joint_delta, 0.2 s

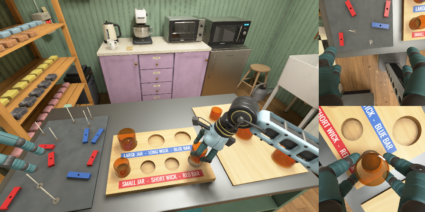R joints 50 56 -49 119 -101 85 -102, 447 -161 95, 14 32 -94, 91 -41 0, 35, tips 19 -26 130, 19 26 130, -19 27 131, -19 -27 131. L joints 152 92 -114 136 -72 109 -43, 322 320 266, 21 0 -98, 0 -100 0, 112, tips 19 66 131, 19 -66 131, -19 -66 131, -19 66 131. Torso joints 715. Base. Camera 139 -3 548, 78 -3 -62, -4 -100 0

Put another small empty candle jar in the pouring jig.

R541381450500441535601485t499517495i500470488m500470488r500531488 L500501500500500500499500 B500500500
